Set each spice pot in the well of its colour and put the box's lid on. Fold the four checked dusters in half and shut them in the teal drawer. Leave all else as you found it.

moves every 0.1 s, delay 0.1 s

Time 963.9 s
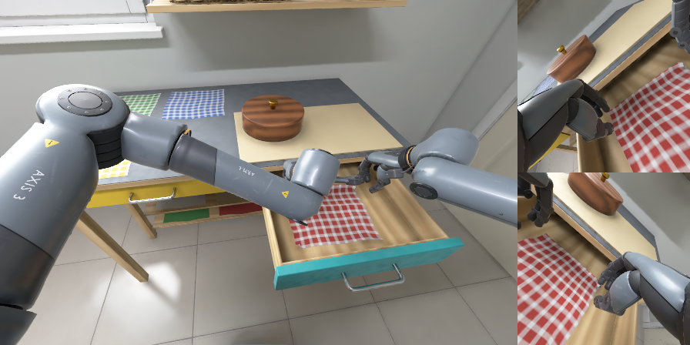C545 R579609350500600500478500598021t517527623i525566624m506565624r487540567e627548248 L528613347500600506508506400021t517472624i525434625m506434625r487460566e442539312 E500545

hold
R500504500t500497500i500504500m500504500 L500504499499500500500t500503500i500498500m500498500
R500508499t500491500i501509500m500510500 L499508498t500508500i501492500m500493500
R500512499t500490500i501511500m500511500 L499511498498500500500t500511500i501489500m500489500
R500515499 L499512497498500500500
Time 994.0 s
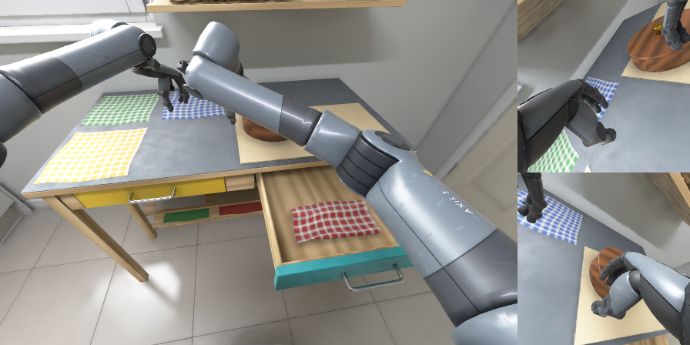C545 R484576390500600500529500596043t517517624i526576624m506577624r487540566e546556311 L436578408500600500459500409044t517483624i526423625m506423624r487460567e404537299 E500545

hold
hold
B501500504
B504500514
B509500529
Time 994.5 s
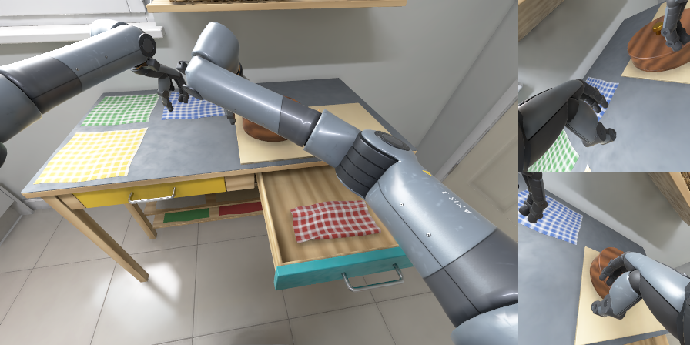C545 R484576390500600500529500596043t517517624i526576624m506577624r487540566e545556311 L436578408500600500459500409044t517483624i526423625m506423624r487460567e404537299 E500545

R498500500 L497501500 B514501544
R497500501500499500500 B518501556
R497500500 L497501500 B521501564
B522501568
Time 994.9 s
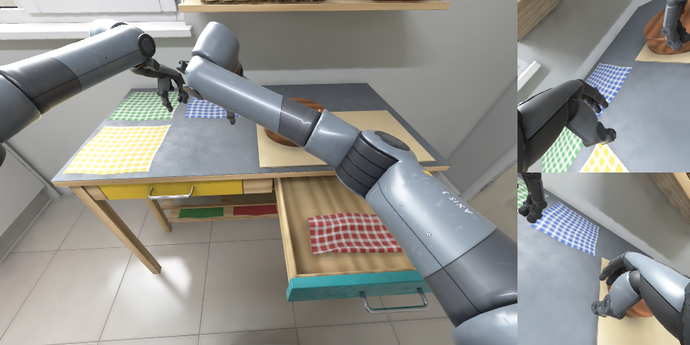C545 R484576390500600500528500596043t517517624i526576624m506577624r487540566e545556311 L435578408500600500459500409044t517483624i526423625m506423624r487460567e404537299 E500545

L500499499 B523502571
R499500500 B523502570
B521501565
B518501556
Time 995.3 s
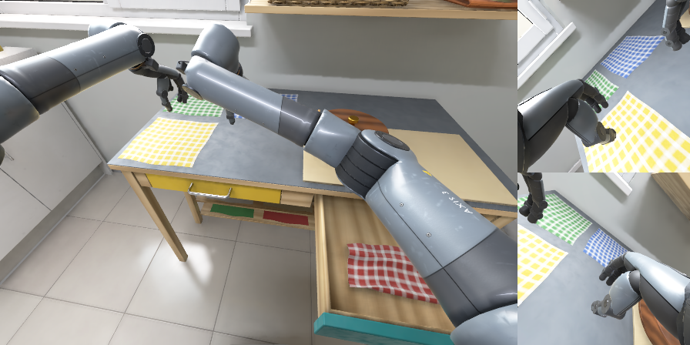C545 R484576390500600500528500596043t517517624i526576624m506577624r487540566e545556311 L435578407500600500459500409044t517483624i526423625m506423624r487460567e404537299 E500545

R502499499 B515501547
B512501535
R502499499 L501500500 B507500520
R502500500 L502500500
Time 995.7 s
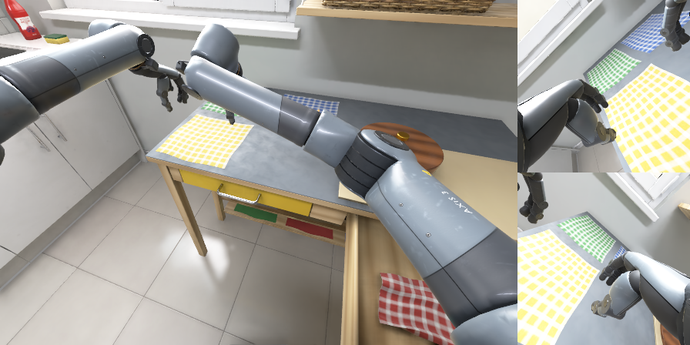C545 R484576390500600500528500596043t517517624i526576624m506577624r487540566e545556311 L435578407501600500459500409044t517483624i526423625m506423624r487460567e404537299 E500545

R504499500 L504499500
hold
hold
hold
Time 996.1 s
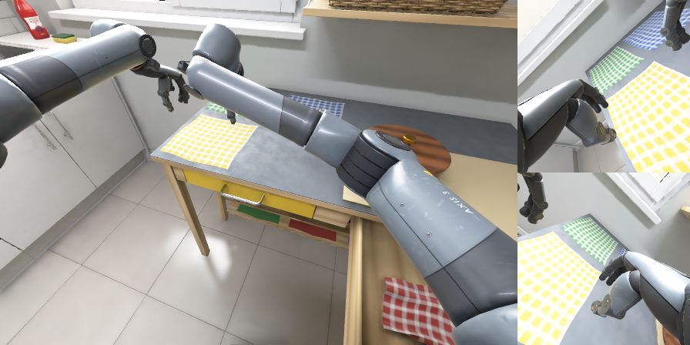C545 R484576390500600500528500596043t517517624i526576624m506577624r487540566e546556311 L435578408500600500459500409044t517483624i526423625m506423624r487460567e404537300 E500545

hold
hold
R500505501 L500505502
R500512503 L500511504
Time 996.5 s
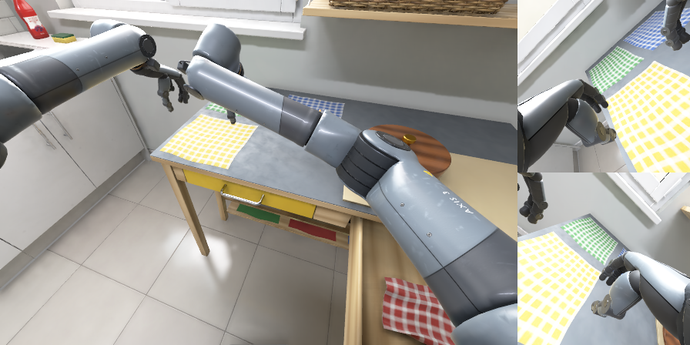C545 R484576390500600500528500596043t517517624i526576624m506577624r487540566e546556311 L435579408500600500459500409044t517483624i526423625m506423624r487460567e404537299 E500545

R500518506 L500517506
R500521507 L500520508
R500523507 L499522508500500501500
R500524506 L499523508
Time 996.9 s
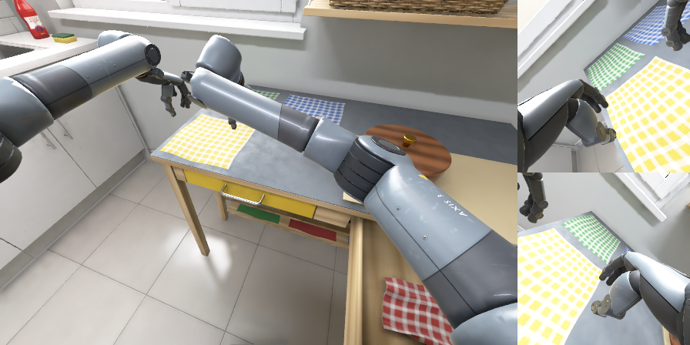C545 R484583392500600500528500596043t517517624i526576624m506577624r487540566e545559311 L435585410501600500459500409044t517483624i526423625m506423624r487460567e407540301 E500545

R500525505 L500524507
R500525503 L501524505
R501523502 L501522502
R500520500 L500520501
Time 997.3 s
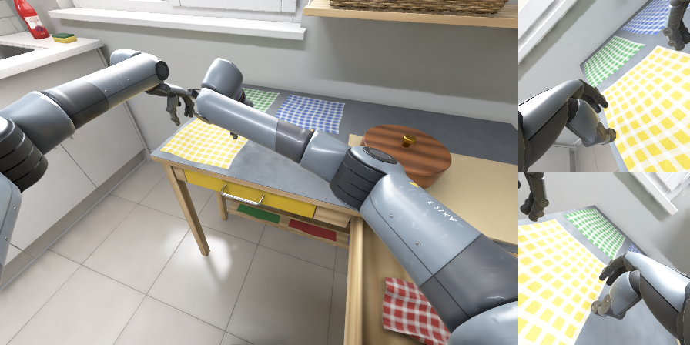C545 R484594394500600500528500596043t517517624i526576624m506577624r487540566e544563310 L435596413500600499459499409044t517483624i526423625m506423624r487460567e410545304 E500545

R500516499 L500516500
R500511500 L500511500
R500506500 L500505500
hold
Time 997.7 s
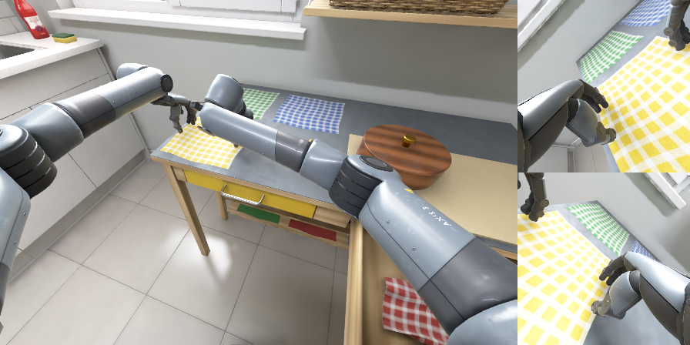C545 R484601395500600500528500596043t517517624i526576624m506577624r487540566e544567309 L435603413500600500459499409044t517483624i526423625m506423624r487460567e411549304 E500545

hold
R501500500499500500500
L500500499
R500499500
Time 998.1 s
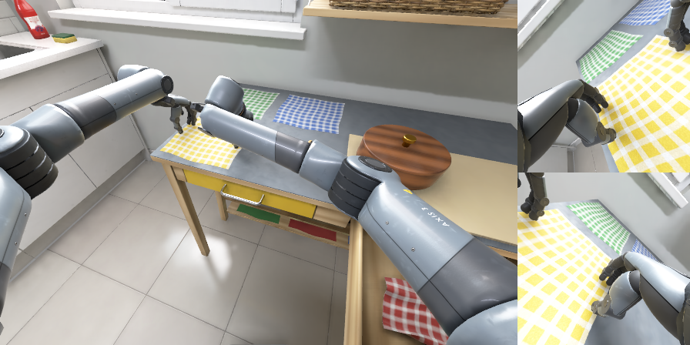C545 R484602395500600499528501596043t517517624i526576624m506577624r487540566e544567309 L435603413500600500459500409044t517483624i526423625m506423624r487460567e411549304 E500545

hold
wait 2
R500501500 L500501500
R500503500 L500502500
R500504499 L500503500
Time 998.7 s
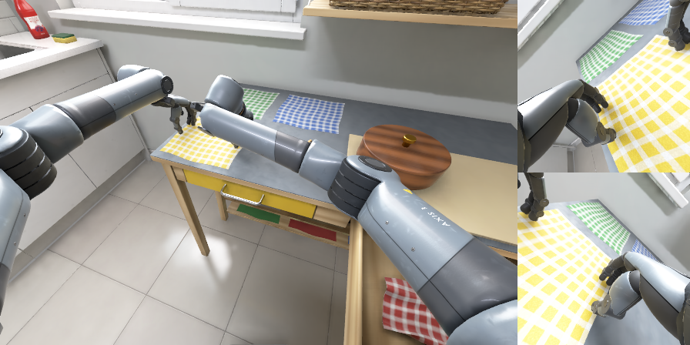C545 R484602395500600499528501596043t517517624i526576624m506577624r487540566e544567309 L435603413500600500459500409044t517483624i526423625m506423624r487460567e410549304 E500545

R500504499 L500504500
R500503500 L500504500
R500504500 L500504500
R500505500 L500505500
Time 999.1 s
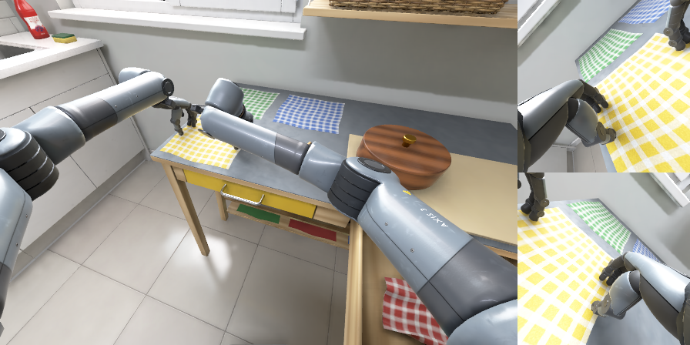C545 R484603395500600499528501596043t517517624i526576624m506577624r487540566e544567309 L435605413500600500459500409044t517483624i526423625m506423624r487460567e411550304 E500545

Rm500500501 L500506500
hold
Ri500501501
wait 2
R501506501500500500500t500505500i500495500m500495500 Lt500495500i499505500m500505500
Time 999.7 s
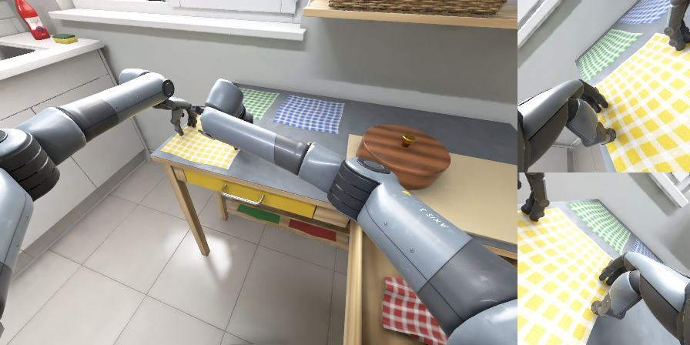C545 R484603395500600500528500596043t517517624i526576625m506577625r487540566e544568309 L435605414500600500459500409044t517483623i526423625m506423624r487460567e411550305 E500545

Ri499494500
R500506500i499493500m500495500 L500507500i499506500
Rt500505500i499493500m500495500 Lt500495500i499506500m500505500
Rt500505500i499493499m500495500 Li499506500
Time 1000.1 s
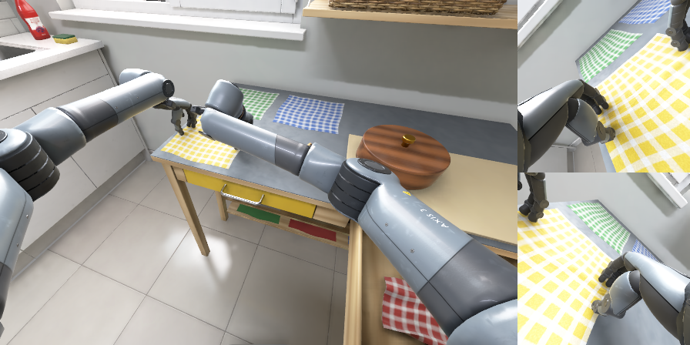C545 R484603395500600501528500596037t517519624i526572625m506572625r487540566e544568309 L435605414500600500459500409038t516481624i526426625m506427624r487460567e411550305 E500545

Rt500505500i499492499m500495500 Lt501495500i499507499m500505500
Rt500506500i499492499m500495500 Lt501495500i499507499m500505500
R501506502m500495500 L499507501498500501500t501495500i499507499m500505500
Rt501507500i500495500m500495500 Lt501495500m500505500
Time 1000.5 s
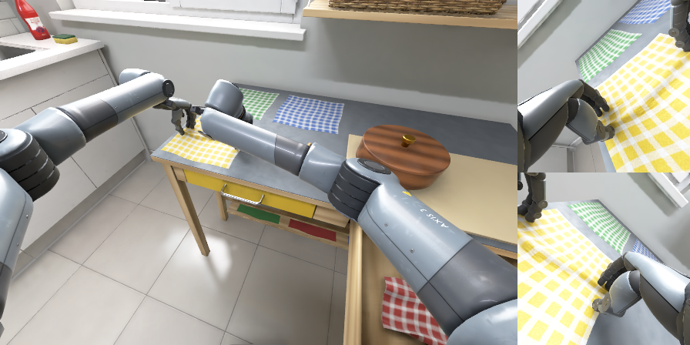C545 R484603395500600500528500596027t516521624i525563624m506566625r487540566e544568310 L435605414500600500459500409028t516477624i525433624m506433624r487460567e411550305 E500545

Rt501502499i500496500m500495500 Lt500494500i500504500m500505500
Ri500496500m500495500 L500507501t500493499i500504500m500505500
Ri500495500m500495500 Lt500492499i500504500m500505500
Ri500495500m500495500 Lt501492499i500505500m500505500
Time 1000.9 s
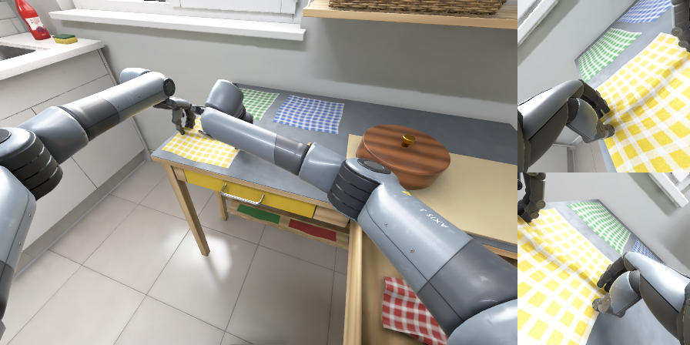C545 R484603395500600500528500596021t517522624i525558625m506561625r487540566e544568310 L435605414499600499459499409020t516475624i525438625m506439624r487460567e412550305 E500545

Ri500495500m500495500 Lm500505500
Ri499494500m500495500 Lt500495500i500505500m500505500
R500506500i499494500m500495500 L498507499t500496500i499505500m500505500
Ri499493499m500494500 Lt500496500i499506500m500505500
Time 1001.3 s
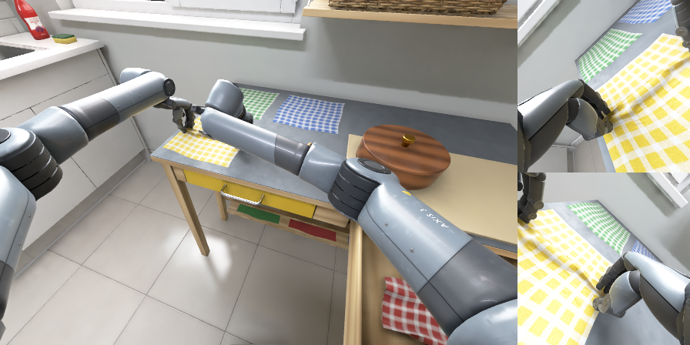C545 R484603395500600501528499596015t517523623i524553626m506555625r487540566e544568309 L435605414499600500459500409008t517468623i525441625m506445625r487460567e411550305 E500545

Rm500494500 Lt500495500i500501499m500505500
Rm500495500 Lm500505500
R500506500t500508500i500498500m500498499 Lt500495500m500505500
Rt501521496i499492497m500494496r500500498 Lt500494500m500501500
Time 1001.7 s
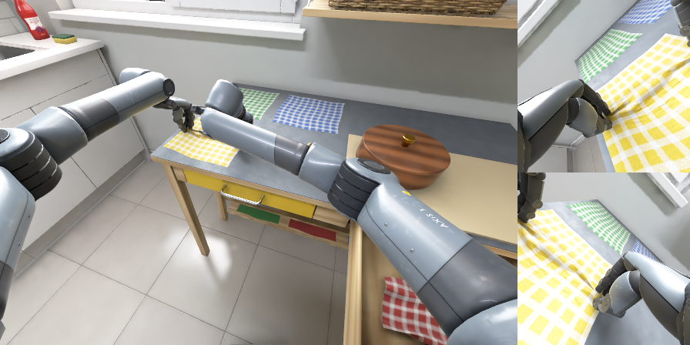C545 R484603395500600500528500596008t517523623i524547624m506549624r487540566e544568309 L435605414499600500459500409002t517464624i524443624m506449625r487460567e411550305 E500545

R500506500t503532490i499486494m500489493r500500497 Li500499500m500500499
Rt504533487i499486492m500487492 Lt501491497i500503499m500506497
Ri499486493m500487493r500500497 Lt502480492i499509497m500513494r500500498
Rr500500497 Lt504469485i499515494m500518490r500500497
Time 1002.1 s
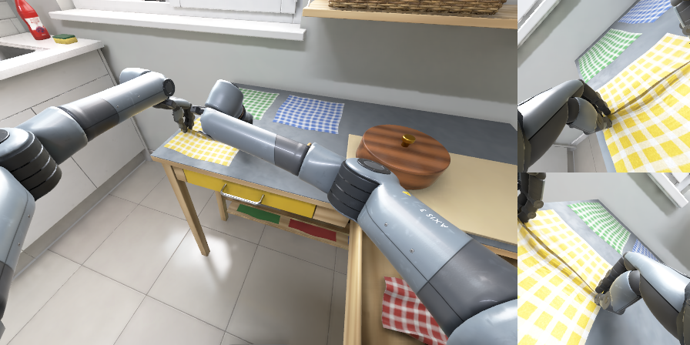C545 R484603395500600500528500596000t517531623i523546623m506546622r487540564e544568309 L435605414499600500459499409000t517462624i524443624m506448625r487460567e411550305 E500545

R501506501 L499507500t505467484i499515494m500519490
Rt503531487m500488493r500500497 Lr500500497
Lr500500497
R501505501r500501497 L499506500
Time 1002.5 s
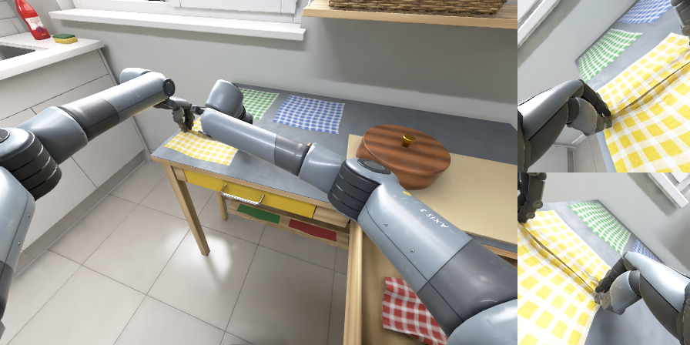C545 R484603395500600500528500596000t517532623i523546623m506544622r487541560e544568309 L435605414499600500459499409000t517462624i524446624m506449625r487460563e411550305 E500545

R501501501 L499502500r500500497
R501495501r500501498 L499495500
R500486500r500501498 L500487500500500499500t505466483r500499497
R499479499t504531487r500501499 L500479499
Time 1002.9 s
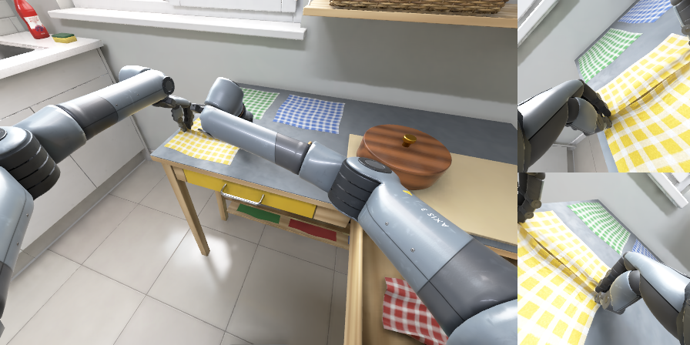C545 R484601394500600500528500596000t517532623i523546624m506544622r487542557e544567309 L435603413499600499459498409000t517463624i524446623m506450626r487460559e411549304 E500545

R499476499 L500475498m500518489r500499498
R499475499r500501500 L500475498r500499498
R499476499500500499500 L500476498500499499500r500499499
R499476498 L499475497501499499500r500499499
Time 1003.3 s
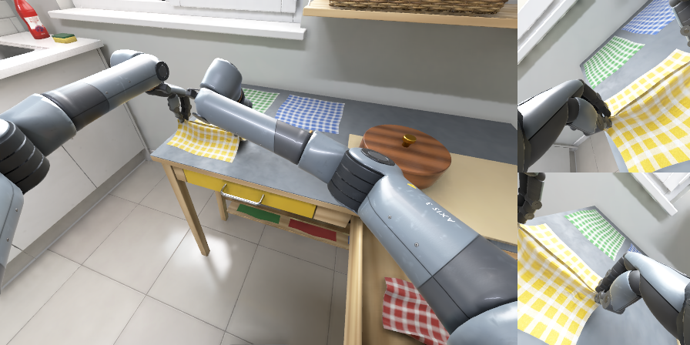C545 R484591394500600500528500596000t517532623i523547624m506544622r486543557e543563310 L435593413500600499459499409000t517462624i524446623m506450626r487458557e410546304 E500545

R498475497501500499500 L499475496501500499500
R499475497502500500500 L499476495501500499500
R499476497502500500500 L499476496502500499500e493488494
R500477497502500499500 L500477496e495487495
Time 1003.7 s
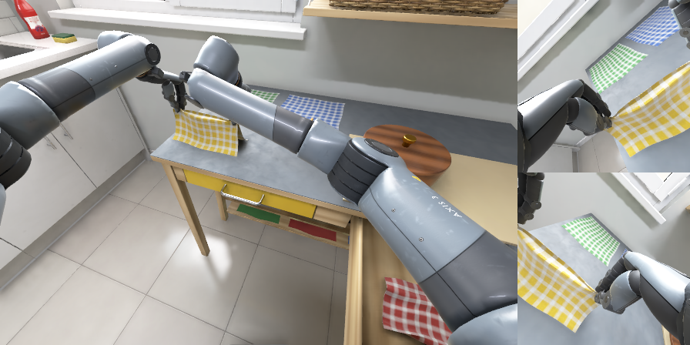C545 R483580393501600502528498596000t517532623i523547624m506544623r486543557e543559311 L435583411501600501460502409000t517462624i524446623m506450626r486457556e407542302 E500545

R499478497 L500478496501500500500
R499480498501500500500 L499481496501500499500
R500485498501500500500e501490502 L499485497
R500489499 L500489498
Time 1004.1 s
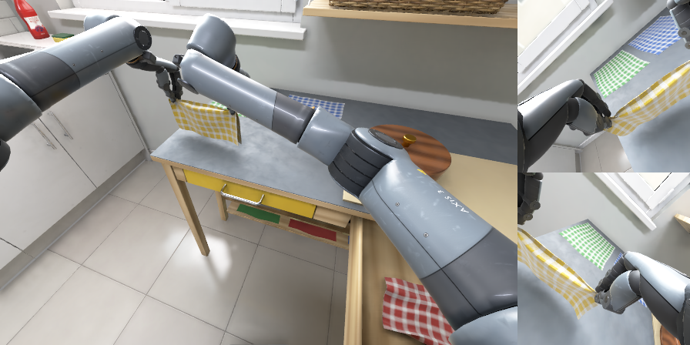C545 R483571392501600504528496596000t517532623i523547624m506544623r486543557e542555311 L434573410503600503460504409000t517462624i524446623m506450626r486457556e405537300 E500545

R500495499 L500494499501500500500
R500498500
hold
hold
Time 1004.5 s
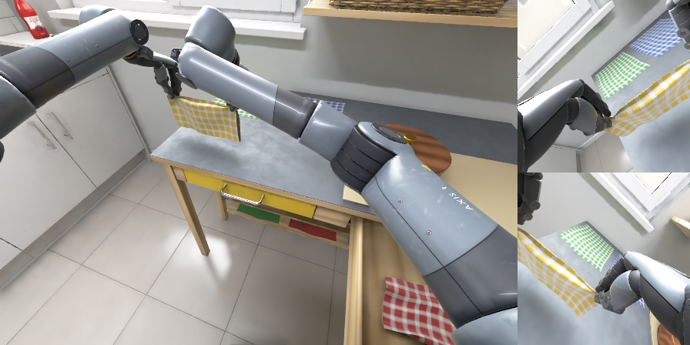C545 R483569392501600504528496596000t517532623i523547624m506544623r486543557e543552311 L435571409503600504460505409000t517462624i524446623m506450626r486457556e404536299 E500545

hold
hold
hold
hold
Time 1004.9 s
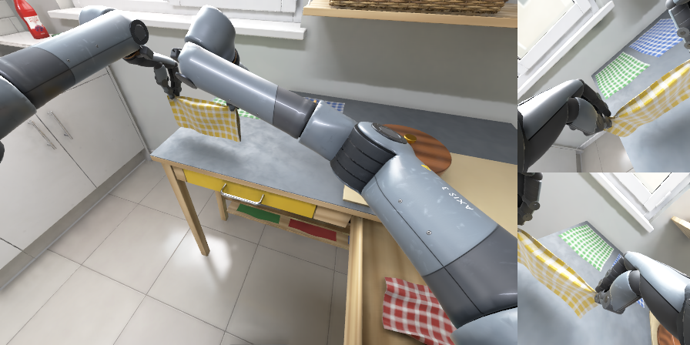C545 R483569392501600504528496596000t517532623i523547624m506544623r486543557e543552311 L434571409503600504460505409000t517462624i524446623m506450626r486457556e404536299 E500545

R499500499 B499500498
B495500489
L500499499 B488500475
R502499499 L502498498 B481501458
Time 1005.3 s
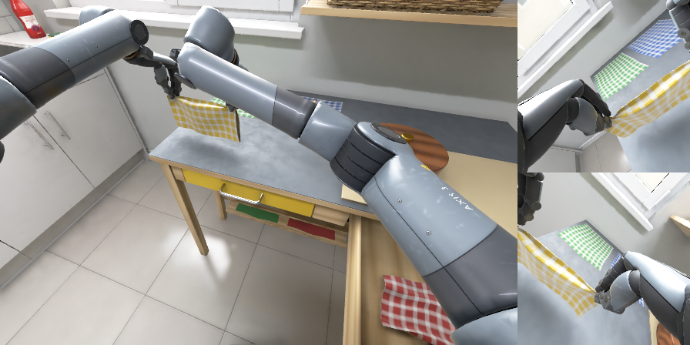C545 R483569391502600504528496596000t517532623i523547624m506544623r486543557e542552312 L435572409503600504460505409000t517462624i524446623m506450626r486457556e404536298 E500545

R504498498 L504497498 B475501445
R504498499 L504498499 B470502435
R502499500 L501499500 B466502429
B464503425
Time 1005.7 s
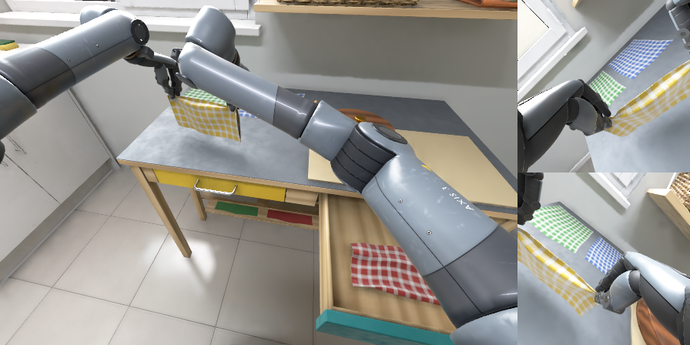C545 R483569392502600504528496596000t517532623i523547624m506544623r486543557e540552314 L435571409503600504460505409000t517462624i524446623m506450626r486457556e402536298 E500545

B465503427
R500500499t504531487 B467503430
B470502439
B475502450
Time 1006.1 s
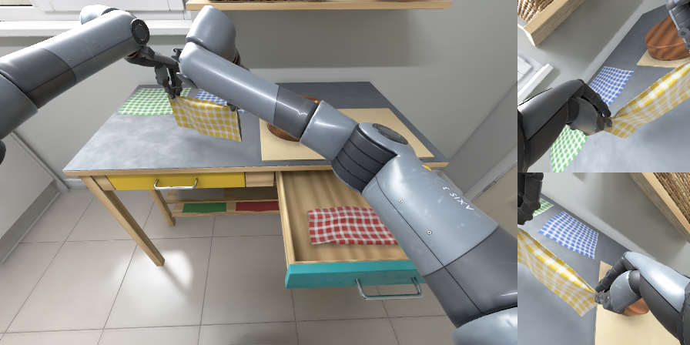C545 R483569392501600504528495596000t517532623i523547624m506544623r486543557e540552314 L435571410503600504460505409000t517462624i524446623m506450626r486457556e402536299 E500545

R498500500 B481501463
L498501500 B488501478
R497501501 B495501493
L496502501
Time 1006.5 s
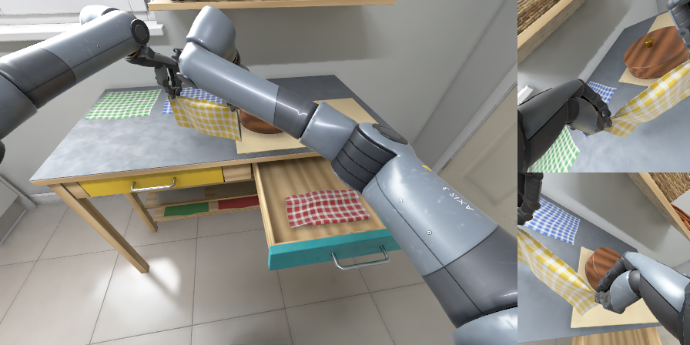C545 R483569392501600504528495596000t517532623i523547624m506544623r486543557e542553312 L435571409502600504460505409000t517462624i524446623m506450626r486457556e404536300 E500545

L497501501
R500500500
hold
hold
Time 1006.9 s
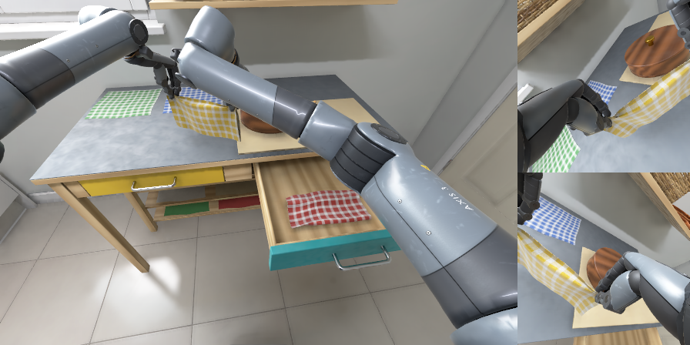C545 R483569392501600504528496596000t517532623i523547624m506544623r486543557e542552311 L434571409503600504460505409000t517462624i524446623m506450626r486457556e404536299 E500545

hold
B500500500
hold
hold
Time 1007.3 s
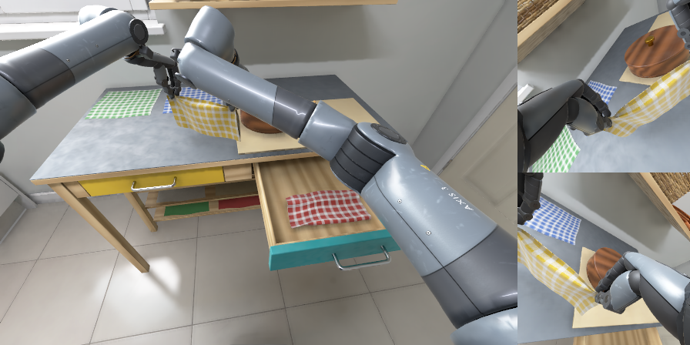C545 R483569392501600504528496596000t517532623i523547624m506544623r486543557e542552311 L434571409503600504460505409000t517462624i524446623m506450626r486457556e404536299 E500545

hold
hold
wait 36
R504499496500499500500 L504499494500499500500
R509499491501498500500 L508498487501498500500
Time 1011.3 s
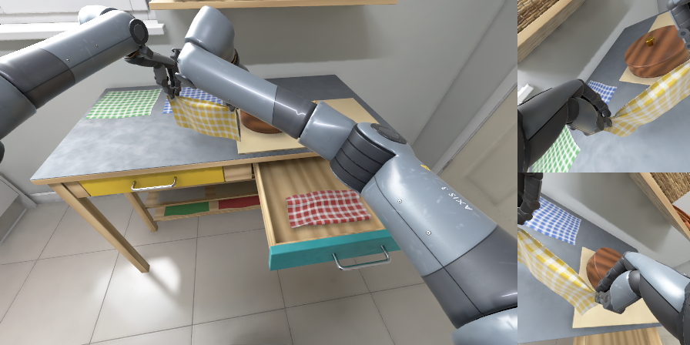C545 R483569392501600504528496596000t517532623i523547624m506544623r486543557e542552311 L435571409503600504460505409000t517462624i524446623m506450626r486457556e404536299 E500545

R515498486501496500500 L512498480501497500500
R520498482501495500500 L516497474501496500500
R521498480501495500500 L518497472501495500500
R521497480501495499500 L518497472501495499500
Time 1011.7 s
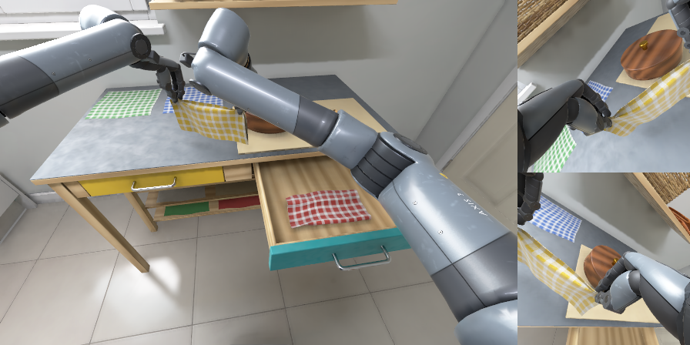C545 R490568385501600507522493597000t517532623i523547624m506544623r486543557e553557312 L440570400502600506465507407000t517462624i524446623m506450626r486457556e397535293 E500545

R521497481501495499500 L517498473501495499500
R521498482500495500500 L517498473501495500500
R522499483500495500500 L519499474501495500500
R523499484501495499500 L521499475501495499500e494493490
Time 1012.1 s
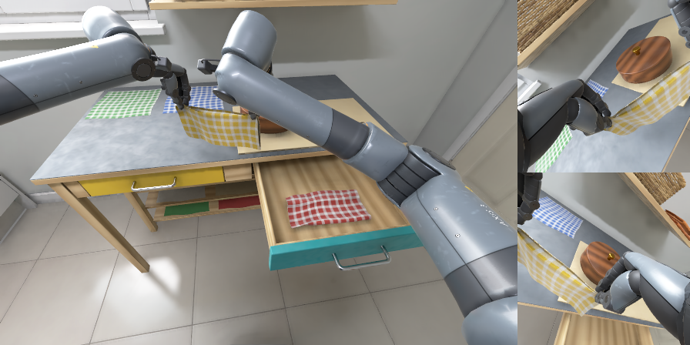C545 R499567377501600509514491599000t517532623i523547624m506544623r486543557e565563310 L448569388502600509473509404000t517462624i524446623m506450626r486457556e391533286 E500545

R524500486501495499500 L522500477501495499500
R525500488501495500500e529506490 L524499479501495500500
R527501491501495500500 L526501481501495500500
R529502493501495500500 L527502484501496500500
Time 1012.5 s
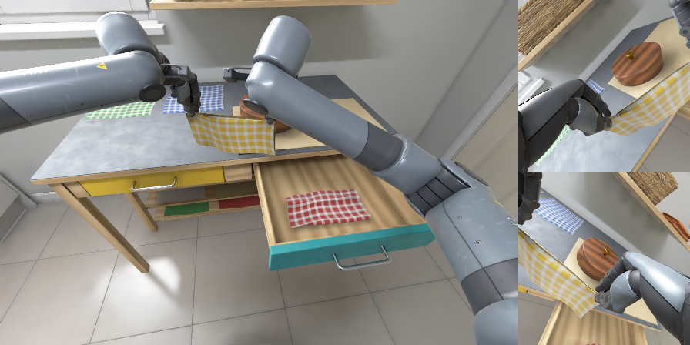C545 R509567371501599512506488599000t517532623i523547624m506544623r486543557e577567306 L458569378502599511480511403000t517462624i524446623m506450626r486457556e389531283 E500545

R529503495501495500500 L528503486501496499500
R529503496501495500500 L528503488501495499500
R530504498501495500500 L529504489502495500500
R530504500501495500500 L530504491502495500500
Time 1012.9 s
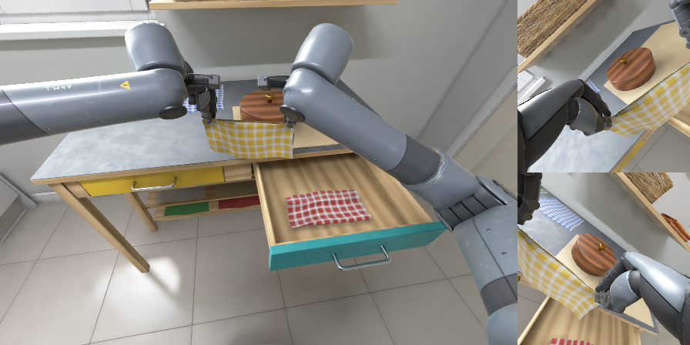C545 R522569369500599514499486599000t517532623i523547624m506544623r486543557e589570299 L470570372502599513488513402000t517462624i524446623m506450626r486457556e391532286 E500545

R530504501501495500500 L531504492502496500500
R530505501502496500500 L530504493501496500500e518499517
R530505501502496500500 L530505493501496500500e520498517
R530505502501496500500 L530505494502496500500
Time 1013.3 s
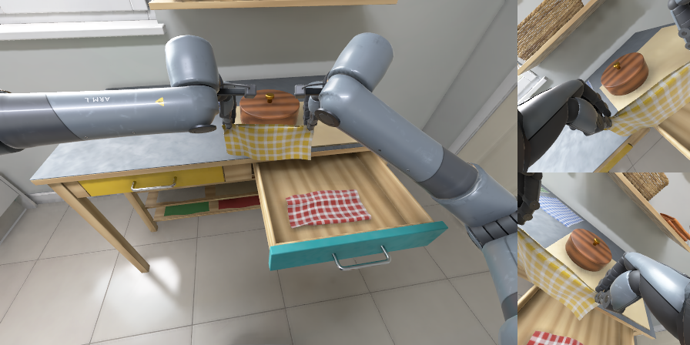C545 R535570370499599516492484598000t517533623i523547624m506544623r486543557e599573291 L483572369501599516494516401000t517462624i524446623m506450626r486457556e398532293 E500545

R530506503501496500500 L530506495502496500500
R530507504501496500500 L530508497502496500500
R530509505501497500500 L530509499501496500500
R530510506501497501500 L531510500501497500500
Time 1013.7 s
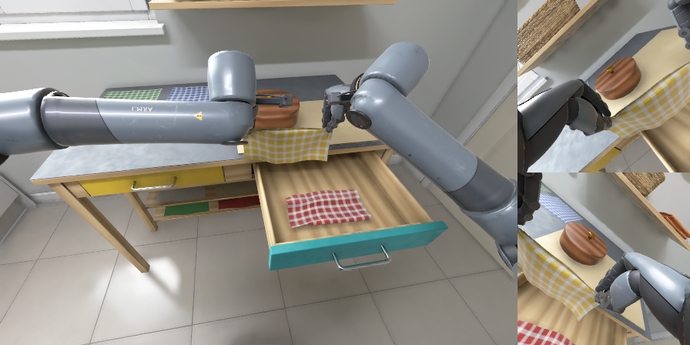C545 R548573371498598518486482597000t517533623i523547624m506544623r486543557e607575282 L496575367500598518500518402000t517462624i524446623m506450626r486457556e408534301 E500545

R530511507501497501500 L530511502501498500500e528503514
R529512508501498500500e511500483 L529512504501498500500e530503512
R529513509501498500500 L529512505501498500500e530505512
R528514510501498500500 L528514506501498500500e528506510
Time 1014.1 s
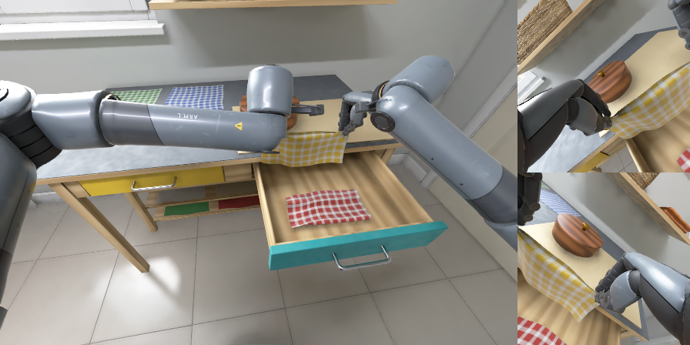C545 R561578374496598519482481596000t517533623i523547624m506544623r486543557e612576275 L509580368499598519504519402000t517462624i524446623m506450626r486457556e421536307 E500545

R528515510 L528515507
R526516510501499500500 L526517508501499500500
R519522509 L519522507501499500500
R512527508500499500500 L512526507501499499500
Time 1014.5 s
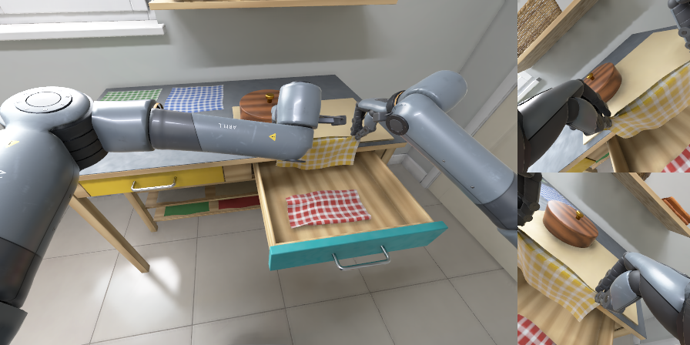C545 R572585379496598520480480596000t517533623i523547624m506544623r486543557e615577270 L521587371498598520506520402000t517462624i524446623m506450626r486457556e433539311 E500545

R505525506 L505524505
R500518503 L501518504
R499510501 L499510501
hold
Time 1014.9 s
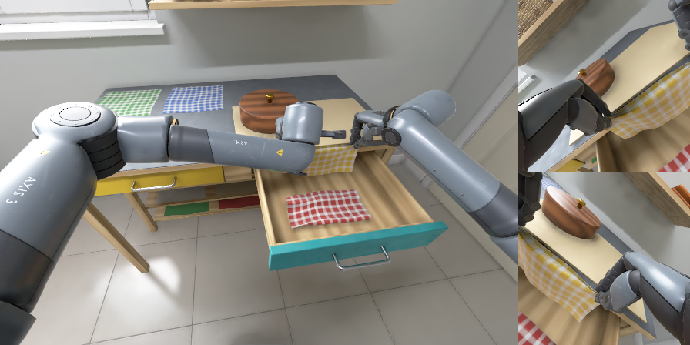C545 R574595381495598520479480596000t517533623i523547624m506544623r486543557e614580268 L523597373499598521507521402000t517462624i524446623m506450626r486457556e438545312 E500545

hold
hold
hold
hold
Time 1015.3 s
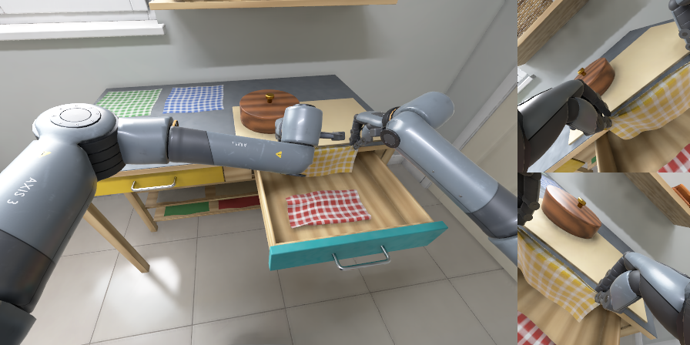C545 R574595381495598520479480596000t517533623i523547624m506544623r486543557e614580268 L523597373499598521507521402000t517462624i524446623m506450626r486457556e437545312 E500545

hold
hold
hold
hold
